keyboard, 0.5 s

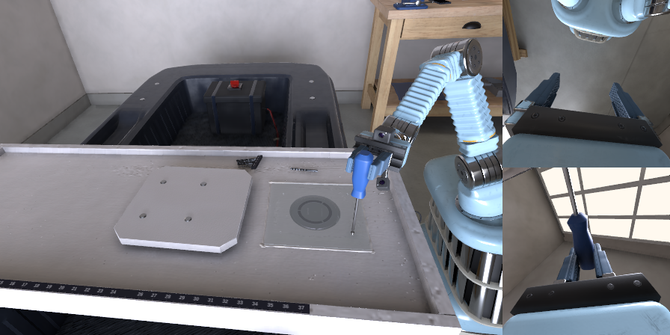R 174 345 458, -59 -20 -78, 80 0 -60, 29. L 799 337 517, 0 100 0, 99 0 -13, 94. Camera 1298, -4 59 81, 100 7 0

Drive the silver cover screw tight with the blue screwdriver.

R> d1 e21 x28
